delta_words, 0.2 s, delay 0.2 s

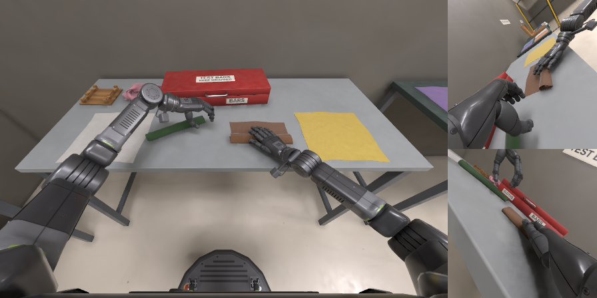R 159 571 460, -24 88 41, -45 -47 76, 28, tips 55 104 74, 27 142 98, 5 153 102, -18 145 98, -39 123 85. L -82 459 523, 33 94 12, -88 35 -32, 50, tips 15 -14 124, 21 -79 125, 4 -80 125, -13 -80 122, -27 -82 109. Base. Head 0 49. Camera 1395, 0 77 64, 100 0 0

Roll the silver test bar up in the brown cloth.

R up 17 near 6 open 1t500500500i500502499m500500499r500501500l500500500 L right 0 close 1t500500500i500500500m500500500r500500500l500500500 B500500500
